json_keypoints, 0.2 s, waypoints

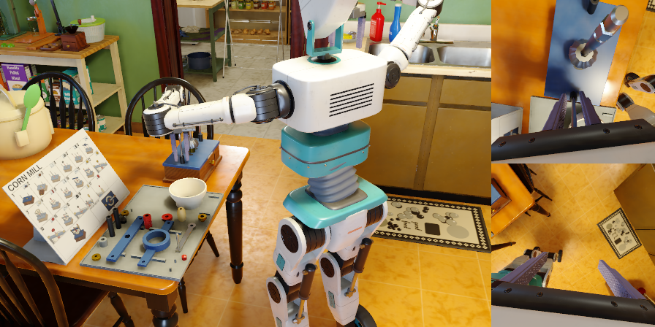R 364 -355 1215, 0 0 -100, 0 -100 0, 128. L 480 336 877, 0 0 -100, -46 -89 0, 32. Base. Camera -1022 916 1732, 76 -43 -49, -51 -86 -3
{"right": {"points": [364.1, -355.0, 1335.2, 364.2, -281.1, 1215.1, 364.1, -429.1, 1215.2]}, "left": {"points": [480.3, 336.4, 996.7, 467.9, 313.0, 876.8, 491.5, 359.1, 876.5]}, "base": [0.0, 0.0, 0.000]}

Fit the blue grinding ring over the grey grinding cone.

{"left": {"points": [480.3, 336.3, 1002.8, 468.0, 312.9, 883.0, 491.7, 358.9, 882.7]}, "base": [0.2, 0.0, 0.000]}
